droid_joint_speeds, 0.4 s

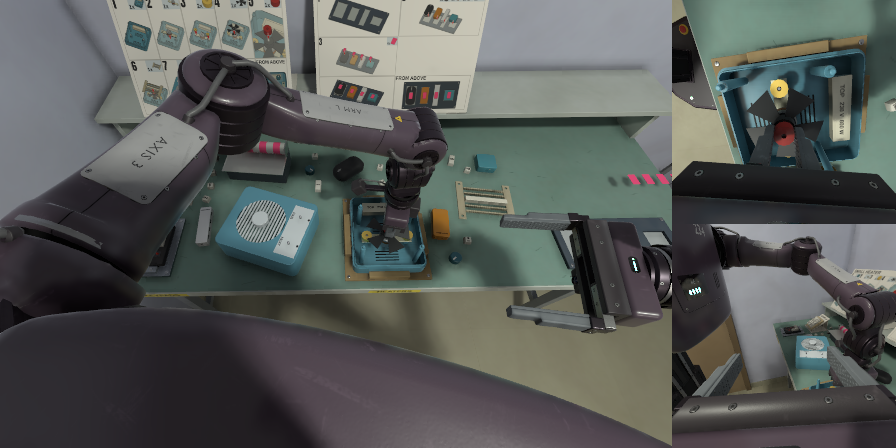R joints -44 68 43 132 -54 54 -139, 310 -168 362, -4 98 -21, 100 5 4, 110. L joints 86 1 -111 70 -68 3 72, 489 -28 89, 0 0 -100, 100 4 0, 25. Torso joints 808. Base. Camera 120 14 702, 49 12 -86, 24 -97 0

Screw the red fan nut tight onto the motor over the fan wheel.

[0.00, 0.00, 0.00, 0.00, 0.01, 0.00, 0.00, 0.00, 0.27, -0.13, -0.44, 0.10, 0.34, 0.34, -1.89, 0.83, 0.000, 0.000, 0.000, 0.000]
